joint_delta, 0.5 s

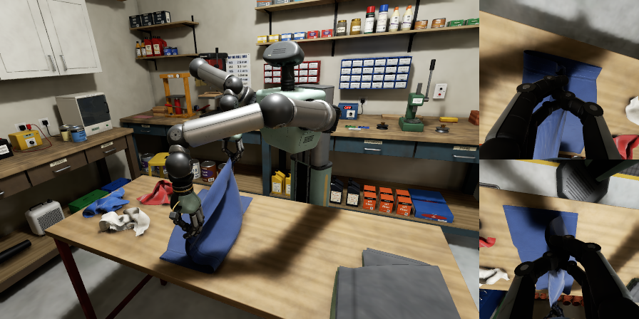R joints 126 15 -98 124 -70 29 66, 359 -8 1062, 0 0 -100, -73 68 0, 0, tips 0 1 140, 23 -5 141, 0 17 148, -23 0 143. L joints 109 22 -124 62 -73 28 -95, 669 244 962, 0 -1 -100, 72 -70 1, 0, tips 0 -1 140, 23 5 140, 0 -16 148, -23 2 143. Torso joints 717. Base. Camera 844 903 1463, -46 -81 -37, -86 51 -5

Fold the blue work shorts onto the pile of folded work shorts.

R501498503502500501505500t500514491i500500500m500479491r500494497 L502505502507500497502500t500485490i500500500m500521492r500505497 B534447524
